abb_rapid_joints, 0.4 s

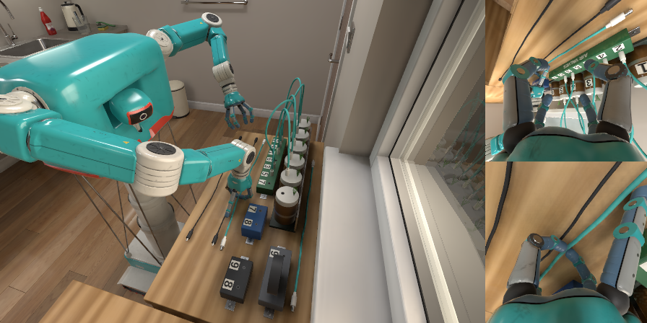R joints 79 12 -96 68 91 -65 79, 427 1 0, -9 1 -100, 99 -13 -9, 2, tips 0 -7 112, 96 0 109, 0 8 111, -93 0 111. L joints 43 89 -67 140 49 -39 -12, 364 266 142, 44 -39 -81, 11 92 -38, 72, tips 0 43 123, 43 0 123, 0 -43 123, -43 0 123. Torso joints 471. Base. Camera 628 -539 672, -24 72 -66, 96 29 -4
T_ROB_R: MoveAbsJ [78.5,11.8,-96.3,67.8,90.8,-65.0,78.8], vmax, fine, tool0;
T_ROB_R: g_MoveTo 2.1;
T_ROB_R: Set_thumb [0.0,-7.3,112.1];
T_ROB_R: Set_index [95.7,0.0,109.1];
T_ROB_R: Set_middle [0.0,8.2,111.3];
T_ROB_R: Set_ring [-93.4,0.0,111.0];
T_ROB_L: MoveAbsJ [43.4,89.0,-66.8,140.1,48.8,-39.0,-12.3], vmax, fine, tool0;
T_ROB_L: g_MoveTo 72.5;
T_ROB_L: Set_thumb [0.0,43.1,123.0];
T_ROB_L: Set_index [42.9,0.0,123.3];
T_ROB_L: Set_middle [0.0,-42.8,123.3];
T_ROB_L: Set_ring [-42.8,0.0,123.3];
Set_torso [471.4];
Set_base [0.0,0.0,0.0];

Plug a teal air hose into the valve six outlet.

T_ROB_R: MoveAbsJ [78.4,11.7,-96.3,67.6,90.7,-64.9,78.7], vmax, fine, tool0;
T_ROB_R: g_MoveTo 0.0;
T_ROB_R: Set_thumb [0.0,-0.2,107.6];
T_ROB_R: Set_index [93.7,0.0,110.6];
T_ROB_R: Set_middle [0.0,0.0,106.4];
T_ROB_R: Set_ring [-93.9,0.0,110.6];
T_ROB_L: MoveAbsJ [43.4,89.0,-66.8,140.1,48.9,-39.0,-12.3], vmax, fine, tool0;
T_ROB_L: g_MoveTo 72.8;
T_ROB_L: Set_index [43.7,0.0,123.4];
T_ROB_L: Set_middle [0.0,-42.4,123.7];
T_ROB_L: Set_ring [-43.1,0.0,123.4];
Set_base [0.1,0.0,0.0];
